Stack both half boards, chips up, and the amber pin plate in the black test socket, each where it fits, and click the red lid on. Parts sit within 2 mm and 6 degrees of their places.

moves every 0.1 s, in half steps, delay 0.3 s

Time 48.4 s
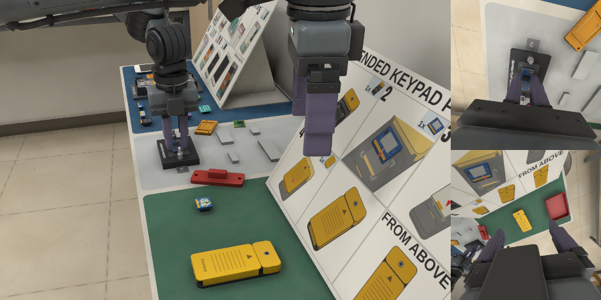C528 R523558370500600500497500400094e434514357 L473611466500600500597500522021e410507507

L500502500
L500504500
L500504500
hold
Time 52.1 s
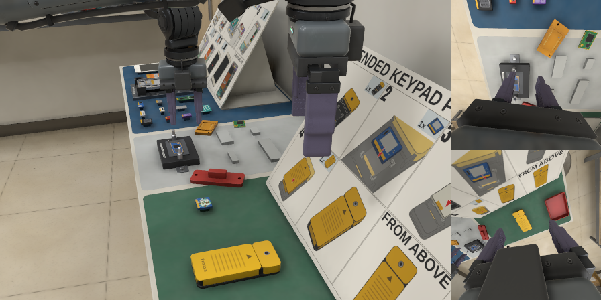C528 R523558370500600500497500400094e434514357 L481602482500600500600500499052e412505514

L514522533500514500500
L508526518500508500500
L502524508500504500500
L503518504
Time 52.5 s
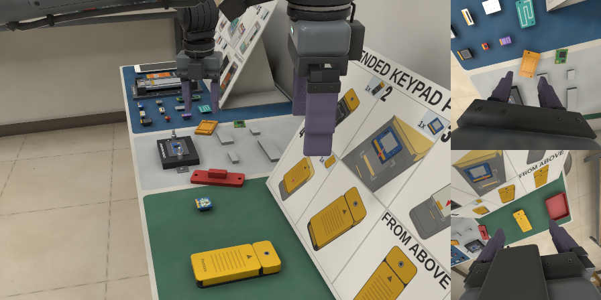C528 R523558370500600500497500400094e434514357 L487604496500600500598500478052e419503520

L499512502
L500506500
hold
hold
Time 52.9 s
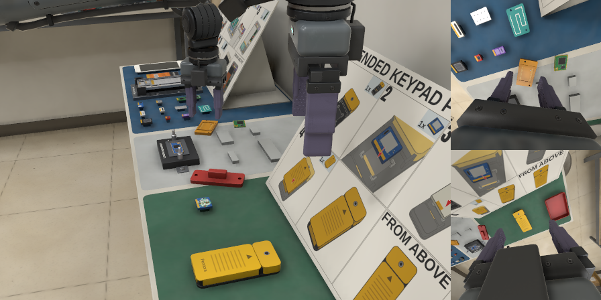C528 R523558370500600500497500400094e434514357 L488609497500600500597500475052e422504520

hold
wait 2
L501512498
L501522498
L501524498
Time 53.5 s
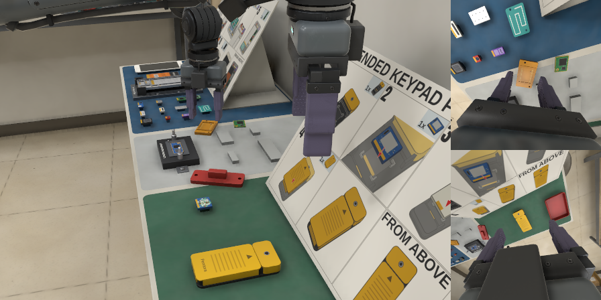C528 R523558370500600500497500400094e434514357 L488610497500600500597500475052e422504520

L500520500
L500514500
L501510498
L500506500
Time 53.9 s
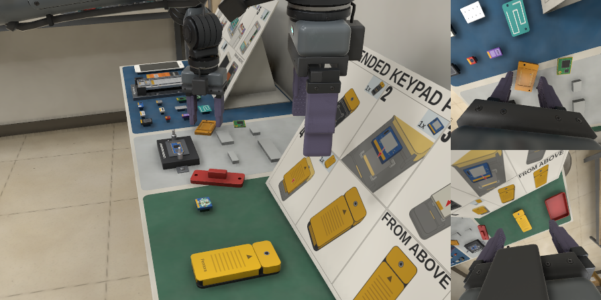C528 R523558370500600500497500400094e434514357 L488614497500600500597500475052e424505519

hold
L500502500
L500502500500500500482
hold
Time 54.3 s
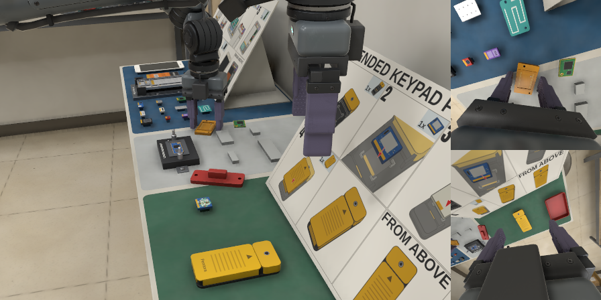C528 R523558370500600500497500400094e434514357 L488616497500600500597500475052e425505519

hold
hold
hold
hold
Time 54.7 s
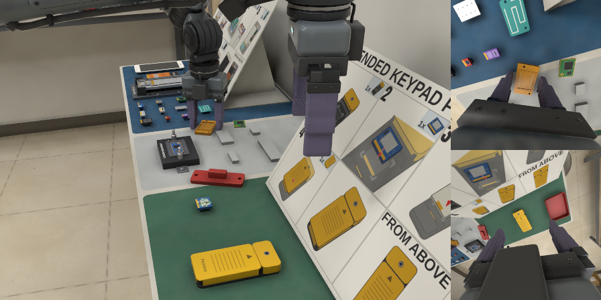C528 R523558370500600500497500400094e434514357 L488616497500600500597500475051e425505519

L500500500500500500492
hold
L500492500
L500478500e486498501
L500466500e480496503
L500460500
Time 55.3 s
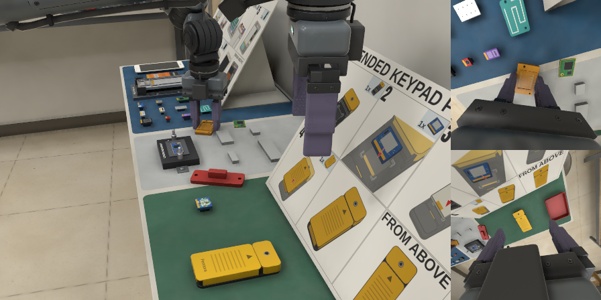C528 R523558370500600500497500400094e434514357 L488616497500600500597500475039e424505519

L499462502
L502472501
L500484500
L500490500
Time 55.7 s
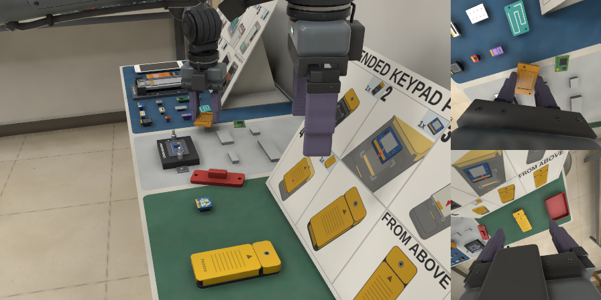C528 R523558370500600500497500400094e434514357 L488608497500600500597500475039e420504520

L500494500
hold
hold
hold
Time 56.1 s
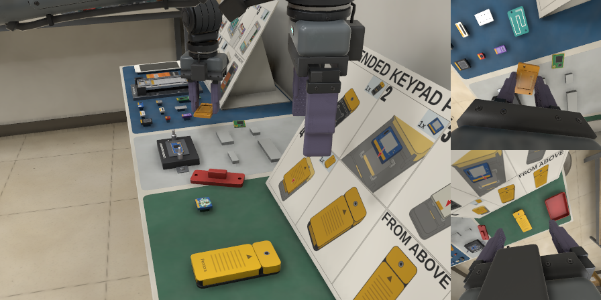C528 R523558370500600500497500400094e434514357 L488605497500600500597500475039e420503520

L497496494500516500500
L494490485500534500500
L491488479500556500500
L487490470500574500500
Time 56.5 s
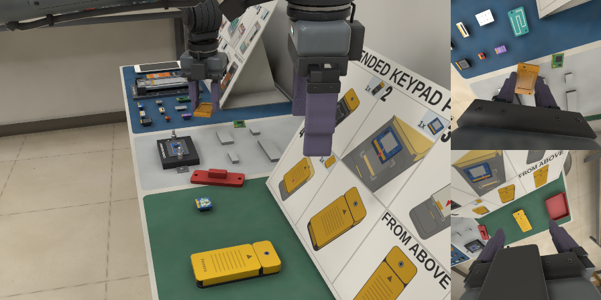C528 R523558370500600500497500400094e434514357 L488604496500600500594500467039e420503521

L484492466500582500500e521484528
L483494464500584500500e524486522
L483496464499584502500e529486523
L484498466499584502500e532488520
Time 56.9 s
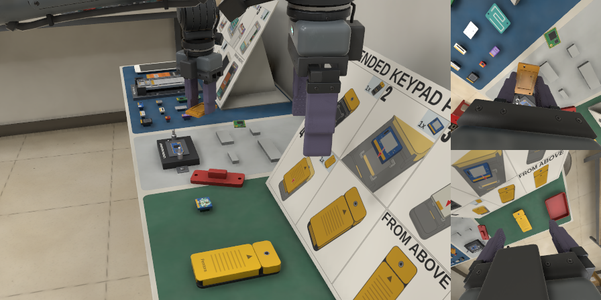C528 R523558370500600500497500400094e434514357 L485602490500600501568500426039e424500527

L484498466498586499500e532490517
L484498466498584499500e532490513
L484498466500584500500e533492507
L485500465500584500500e533496502
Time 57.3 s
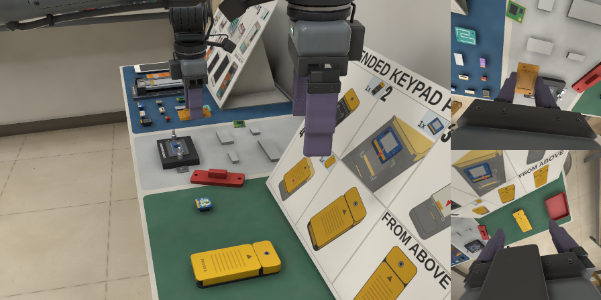C528 R523558370500600500497500400094e434514357 L481601482500600500508500400039e431497532

L484502466499584502500
L484500466499584502500
L486500467500580500500
L486502467500576500500
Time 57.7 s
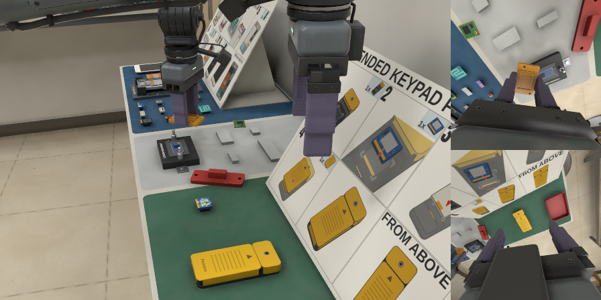C528 R523558370500600500497500400094e434514357 L477601474500600500439500421039e439496533

L488504473499566502500
L489508478499552502500
L492518486500536500500
L496526491498522499500
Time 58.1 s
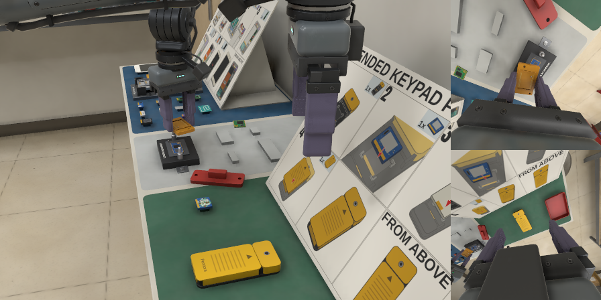C528 R523558370500600500497500400094e434514357 L474602468500600500408500460039e446495531

L498526495498510499500
L501520498
L500514500500500500500
L499510502
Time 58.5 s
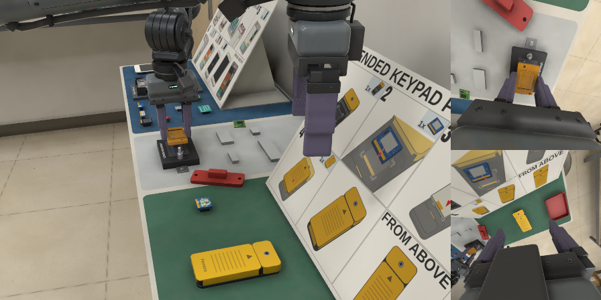C528 R523558370500600500497500400094e434514357 L473607466500600500402500479039e449496529

L500506500
L500504500
hold
L500500500
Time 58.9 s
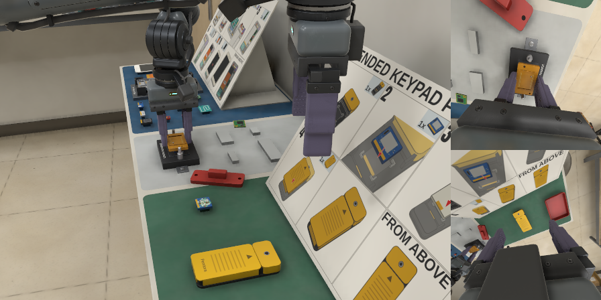C528 R523558370500600500497500400094e434514357 L473609466500600500402500479039e449497528

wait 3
L500502500502498501500
L500504500502496501500
hold
L500502500
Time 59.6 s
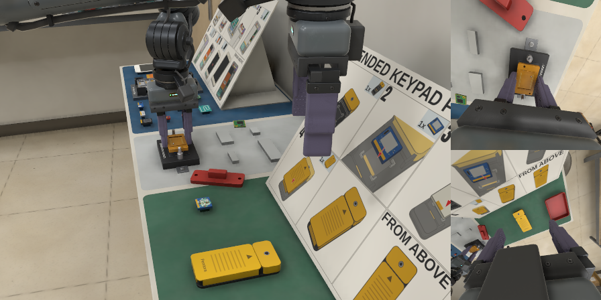C528 R523558370500600500497500400094e434514357 L473610466500600500402500478039e449497527

L500506500
L500506500
L500504500e493504496
L500504500
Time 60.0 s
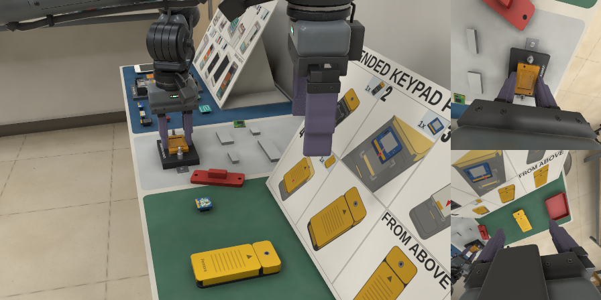C528 R523558370500600500497500400094e434514357 L473611466499600501403500477039e449498527

hold
hold
hold
L500502500500500500510
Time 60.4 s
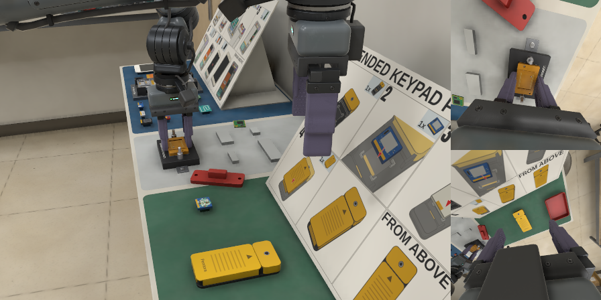C528 R523558370500600500497500400094e434514357 L473611466500600500403500477039e448498526

L500502500500500500509
hold
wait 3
L502488501
L502472501
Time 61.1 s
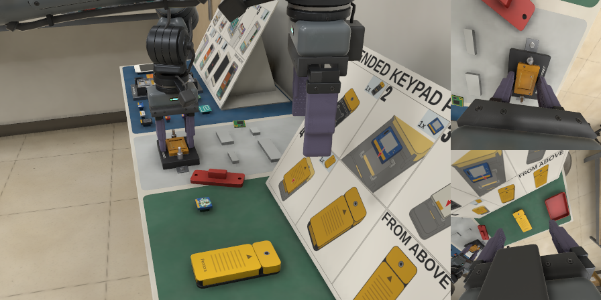C528 R523558370500600500497500400094e434514357 L473612466500600500403500477048e448498526

L499464502
L500466500
L500474500
L500484500
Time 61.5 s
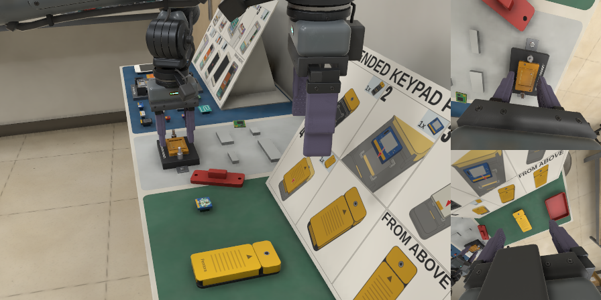C528 R523558370500600500497500400094e434514357 L473606466500600500403500477048e448497529

hold
hold
L500500500
hold
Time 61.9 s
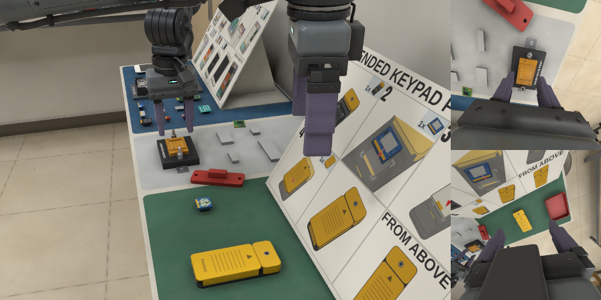C528 R523558370500600500497500400094e434514357 L473603466500600501403500477048e448496530

hold
L510500510500488500500
L523500524500472500500
L540498544500454500500
L554498559500436500500
L566498570500424500500
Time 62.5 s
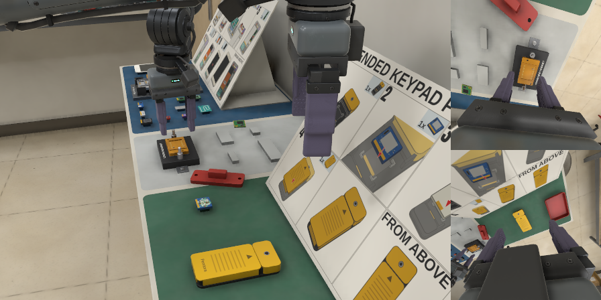C528 R523558370500600500497500400094e434514357 L476603468500600500406500467048e448495531

L569500574500420500500e491498504
L567500573500422500500e492502498
L563498569501424498500
L556500560501434498500
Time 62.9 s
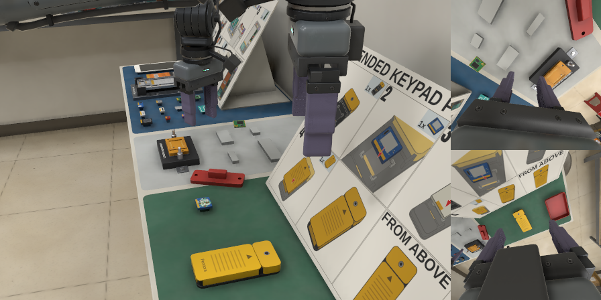C528 R524557370500600500497500400094e434514357 L490602483499600500437500422048e446494533

L547506551500444500500
L539512542500456500500
L529518530500466500500
L521522520503478499500
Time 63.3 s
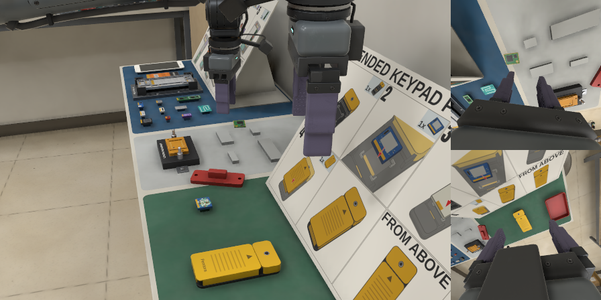C528 R523558370500600500497500400094e434514357 L503603497500600500485500401048e447495531

L513524514503486499500
L505520507
L501514503500498500500
L503510499
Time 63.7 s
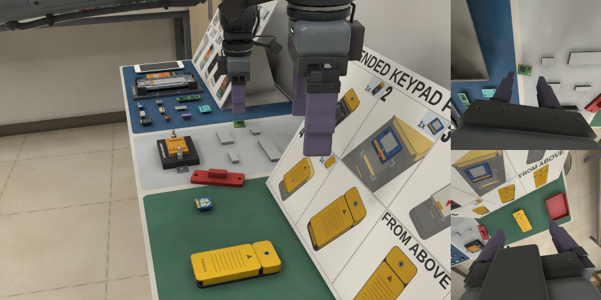C528 R523558370500600500497500400094e434514357 L508607502500600500504500400048e449497528

L503506499
hold
hold
hold
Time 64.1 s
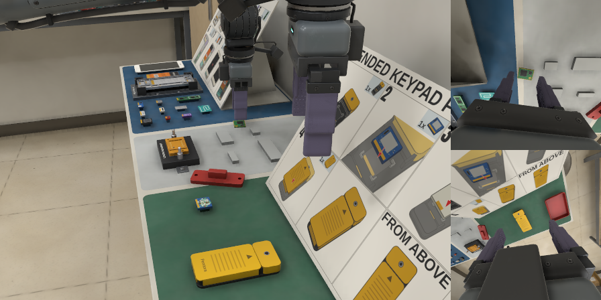C528 R523558370500600500497500400094e434514357 L508610502500600500505500400048e450497527

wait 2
L497512501
L497524501
L498524499
L500520500
L500514500
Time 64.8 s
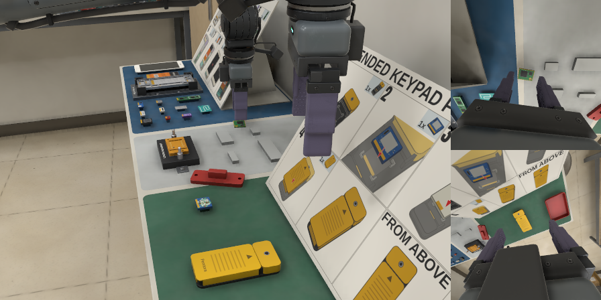C528 R523558370500600500497500400094e434514357 L508612502500600500505500400048e451498525

L500510500
L500506500
hold
hold
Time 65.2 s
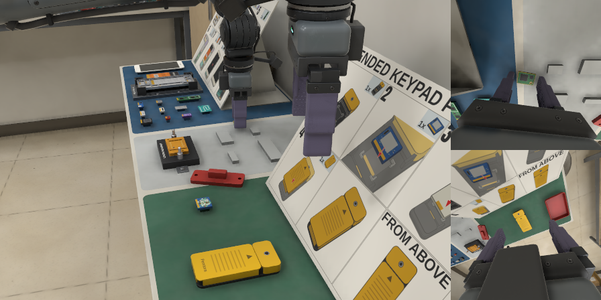C528 R523558370500600500497500400094e434514357 L508616502500600500505500400048e452499523

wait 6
L500500500498500504500
L500500500498500508500
hold
hold
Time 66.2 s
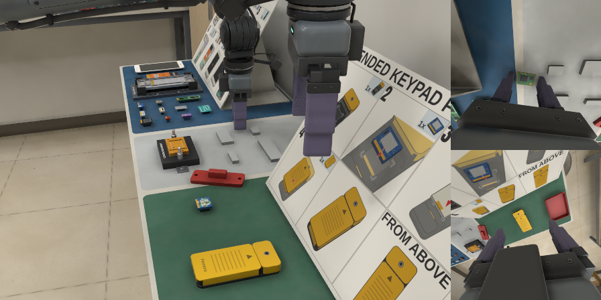C528 R523558370500600500497500400094e434514357 L508616502499600500505500400048e453499523

hold
L500500500500500500486
hold
hold
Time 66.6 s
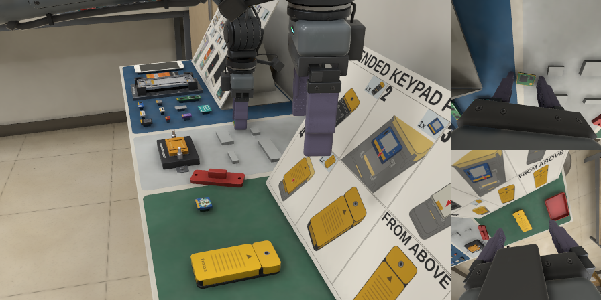C528 R523558370500600500497500400094e434514357 L508616502496600500505500400048e454499522

hold
hold
hold
hold
hold
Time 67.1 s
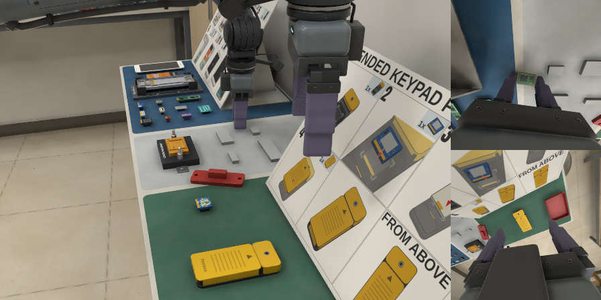C528 R523558370500600500497500400094e434514357 L508616502496600500505500400035e454499522

L500492500
L500478500
L499466502
L499460502
L500464500
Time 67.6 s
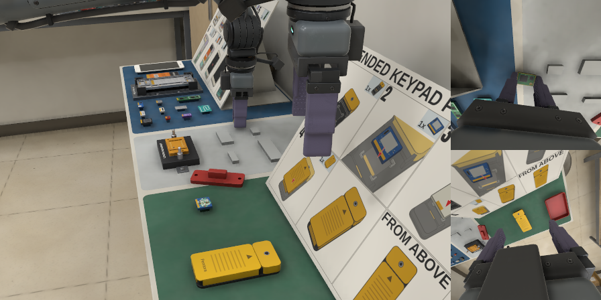C528 R523558370500600500497500400094e434514357 L508614502496600499505500400035e453498523

L500472500e490498510
L500482500
L498492499
L502496501
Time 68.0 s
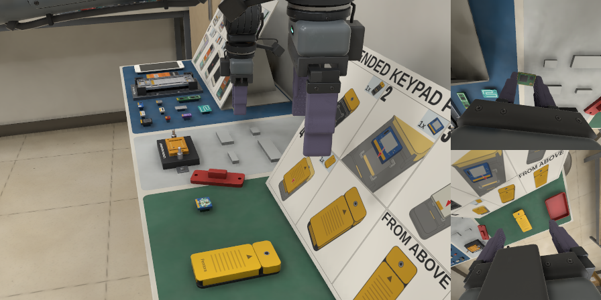C528 R523558370500600500497500400094e434514357 L508606502496600500505500400035e451497528

hold
hold
hold
L487492486500498500500
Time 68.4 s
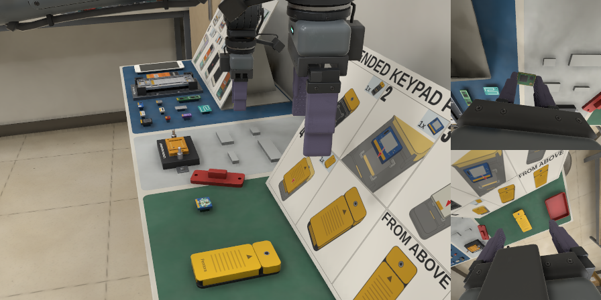C528 R523558370500600500497500400094e434514357 L508605502496600500505500400035e450496528

L472486469500496500500
L451486448500492500500
L434488430500490500500
L424492418500488500500
L422496414500488500500
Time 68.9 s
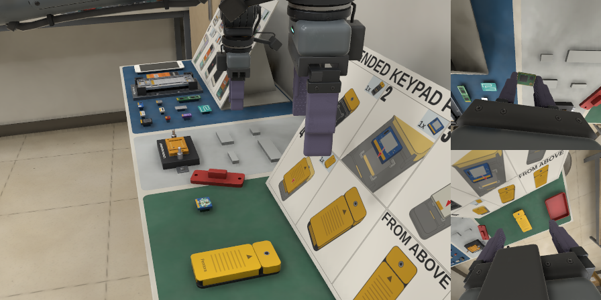C528 R523558370500600500497500400094e434514357 L502602496496600499508500400035e445497529

L427498421500488500500
L435502431500490500500e459516480
L448506442499492502500
L456510451499494502500
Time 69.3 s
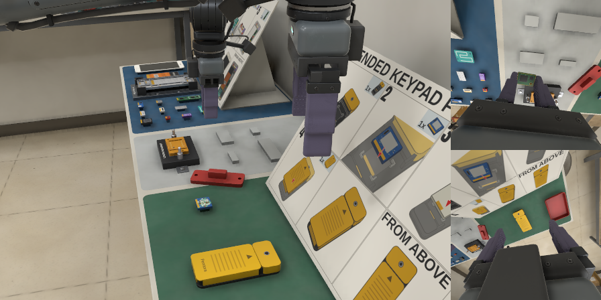C528 R523558370500600500497500400094e434514357 L484601478497600499518500402035e435500527

L469516465500496500500
L478522477500496500500
L491524488
L497522496
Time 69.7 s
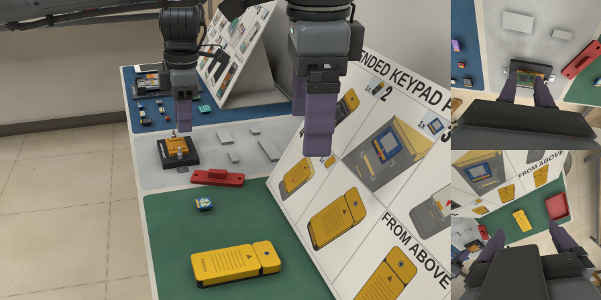C528 R523558370500600500497500400094e434514357 L474603467496600499522500403035e430502523

L500516500
L499510502
L500506500
hold
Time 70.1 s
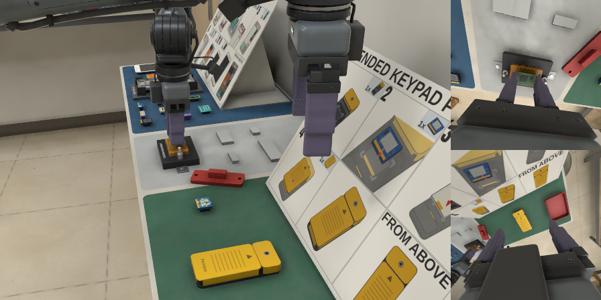C528 R523558370500600500497500400094e434514357 L473608465496600499524500403035e430503522

L500502500
hold
hold
hold
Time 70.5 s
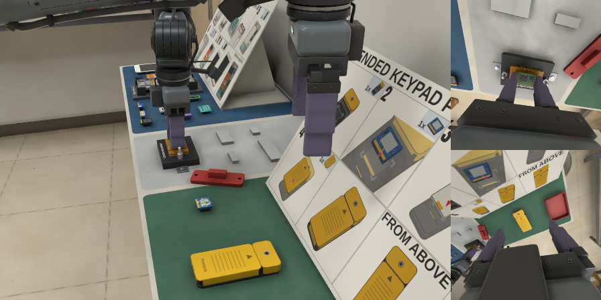C528 R523558370500600500497500400094e434514357 L473609465496600499524500403035e431504522

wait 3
L500498500501500498500
L502498501
hold
L502502501
L500504500
